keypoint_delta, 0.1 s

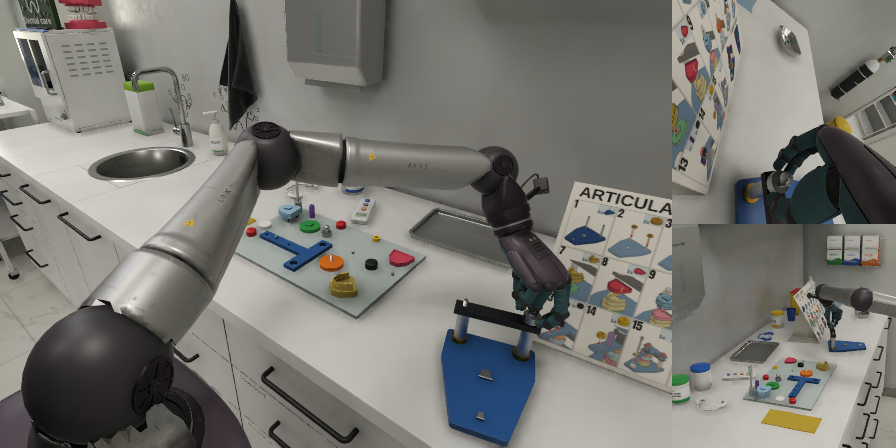R 315 437 507, 0 100 0, 53 0 -85, 25, tips 16 28 124, 24 68 126, 6 69 125, -10 43 56, -22 42 51. Base. Camera 549, 0 48 88, 100 1 0

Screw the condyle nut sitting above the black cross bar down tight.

R499498499474500482528500515t500495500i500505499m500504499r500498504l500498503 B500500500
